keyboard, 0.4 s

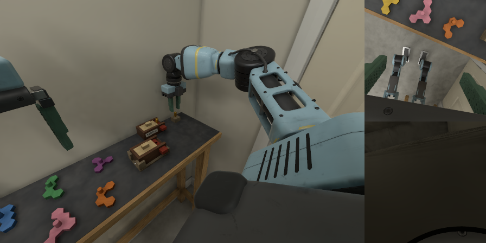R -37 317 601, -1 100 0, 72 0 70, 31. L -218 143 111, 0 100 0, 58 0 81, 110. Base. Camera 393, 0 55 83, 100 0 0

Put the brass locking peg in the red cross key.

R> d2 f20 w1
